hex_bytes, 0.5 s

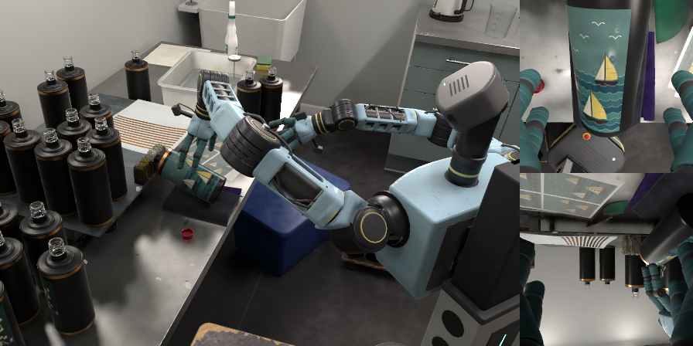R 74 730 1238, -87 47 13, -14 1 -99, 112, tips 19 -66 131, 19 66 131, -19 66 131, -19 -66 131. L -135 719 1117, -21 98 6, 30 0 95, 106, tips 19 61 131, 19 -61 131, -19 -61 131, -19 61 131. Camera 885, 3 57 82, 100 -5 0

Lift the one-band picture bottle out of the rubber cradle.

800800800800800800000800800800800800800800800800800800800809801B318008008002BB8007B38028008527FC8008527FC8007AE7FC
